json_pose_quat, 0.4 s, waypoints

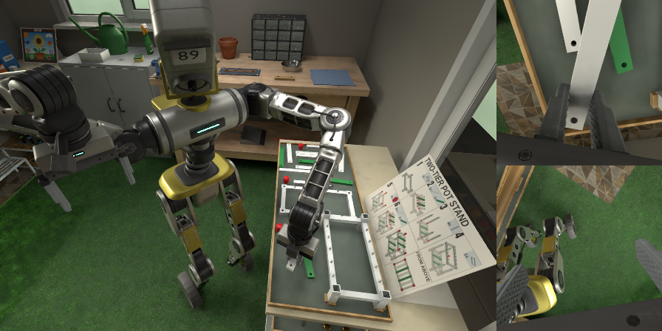R 247 -319 474, 0 0 -100, 0 -100 0, 110. L 456 66 99, 0 0 -100, 93 37 0, 21. Base. Camera 709 -291 844, -61 45 -66, 60 80 -1
{"right": {"position": [0.247, -0.319, 0.474], "rotation": [0.000, 1.000, 0.000, 0.000], "gripper": 0.110}, "left": {"position": [0.456, 0.066, 0.099], "rotation": [0.001, 0.560, 0.829, 0.000], "gripper": 0.021}, "base": [0.000, 0.000, 0.000]}

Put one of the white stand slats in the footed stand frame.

{"left": {"position": [0.518, 0.113, 0.123], "rotation": [-0.001, 0.813, 0.582, -0.001], "gripper": 0.000}}
